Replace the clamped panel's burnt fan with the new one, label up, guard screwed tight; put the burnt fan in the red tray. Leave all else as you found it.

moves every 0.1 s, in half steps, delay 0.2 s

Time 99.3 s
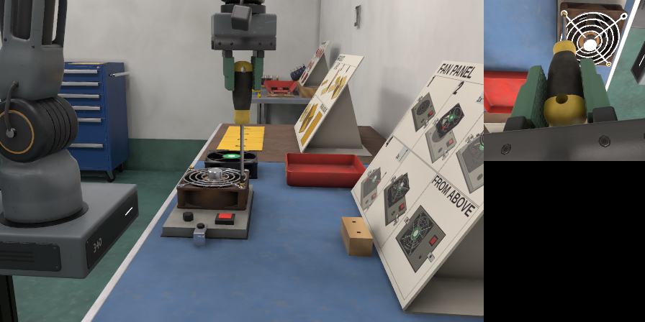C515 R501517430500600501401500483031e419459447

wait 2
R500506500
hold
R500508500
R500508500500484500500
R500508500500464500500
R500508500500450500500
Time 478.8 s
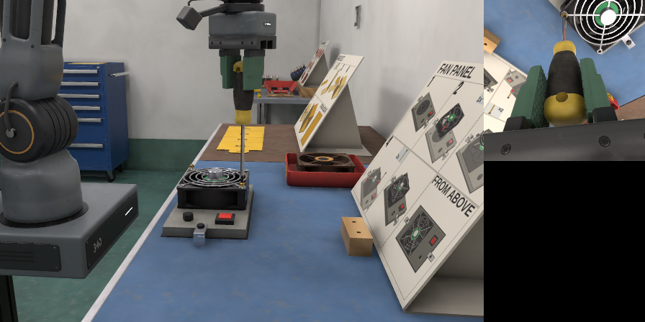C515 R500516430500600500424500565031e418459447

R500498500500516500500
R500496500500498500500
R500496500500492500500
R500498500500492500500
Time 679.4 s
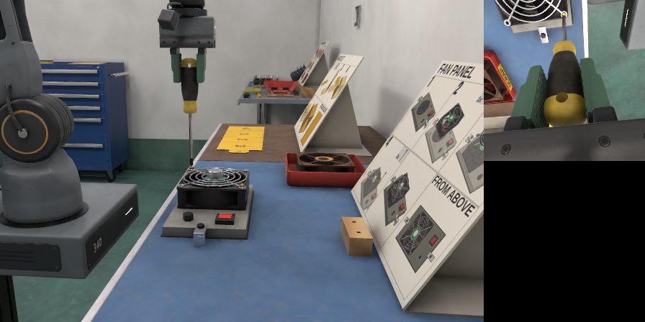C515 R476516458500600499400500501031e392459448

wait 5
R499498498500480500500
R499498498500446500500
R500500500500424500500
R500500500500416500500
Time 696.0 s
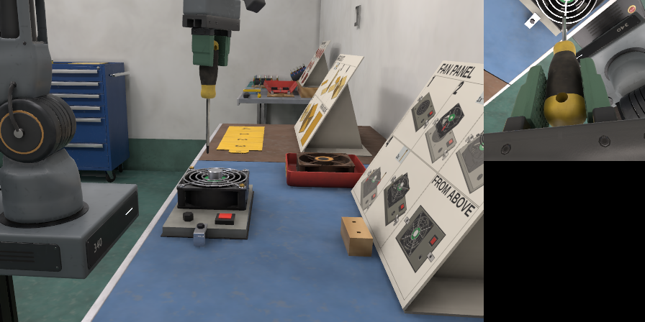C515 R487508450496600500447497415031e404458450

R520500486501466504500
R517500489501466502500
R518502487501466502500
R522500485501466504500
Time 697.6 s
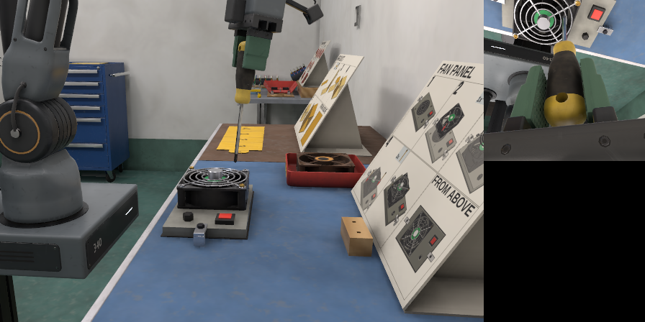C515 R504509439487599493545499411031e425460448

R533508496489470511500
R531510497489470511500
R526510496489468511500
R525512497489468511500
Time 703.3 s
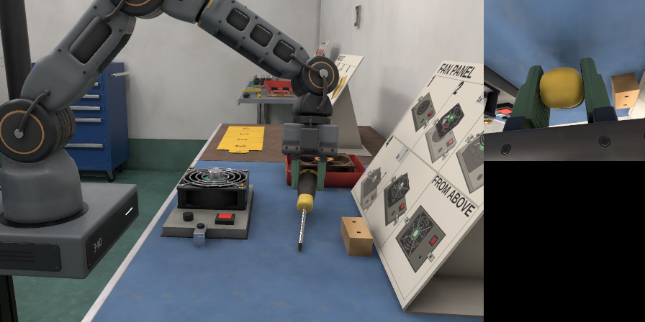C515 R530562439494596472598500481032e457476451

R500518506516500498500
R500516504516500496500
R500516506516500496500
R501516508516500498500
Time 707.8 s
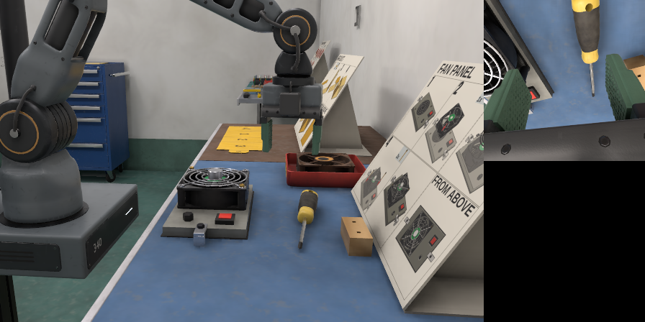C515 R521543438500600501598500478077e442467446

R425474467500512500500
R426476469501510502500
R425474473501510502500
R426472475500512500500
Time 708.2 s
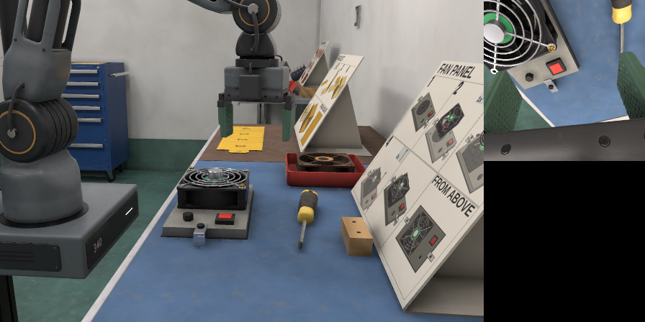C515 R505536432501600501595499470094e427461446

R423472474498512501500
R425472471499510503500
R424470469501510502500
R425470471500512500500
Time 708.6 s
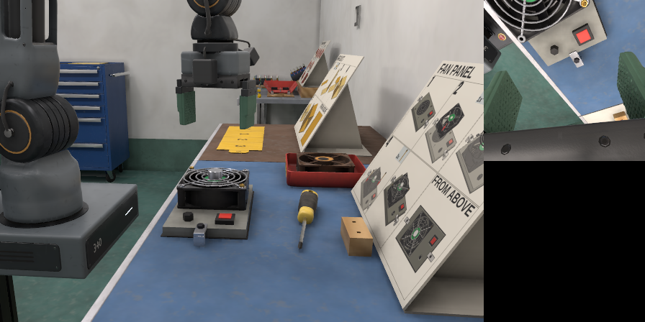C515 R489530426501600501593499462094e412458448

R428470474498512501500
R443478479499508503500
R459484483501506502500
R479492491
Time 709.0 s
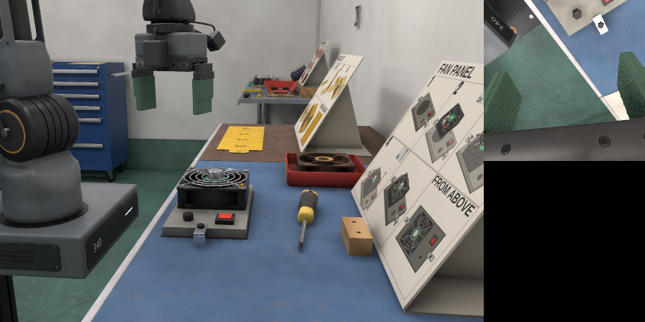C515 R473524420501600500589499455094e398458454

hold
hold
hold
hold
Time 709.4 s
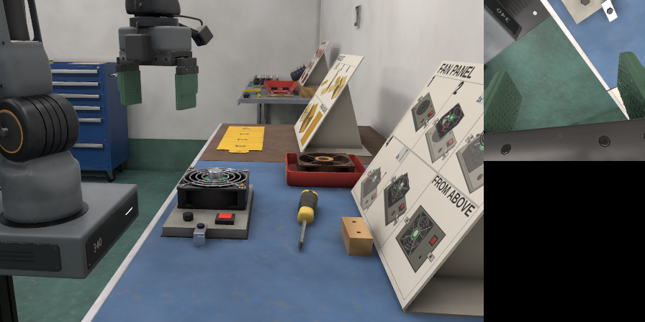C515 R469522419501600501588500453094e394459456

hold
hold
hold
hold
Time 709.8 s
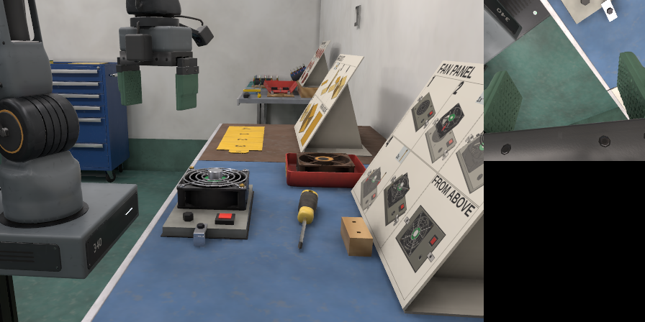C515 R469522419500600501588500453094e394459456

hold
hold
hold
hold
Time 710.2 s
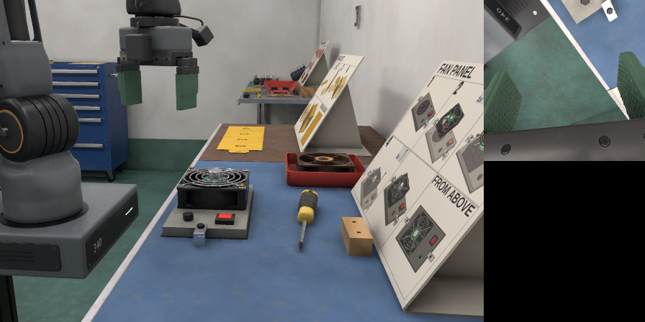C515 R469522419500600501588500453094e394459456

done
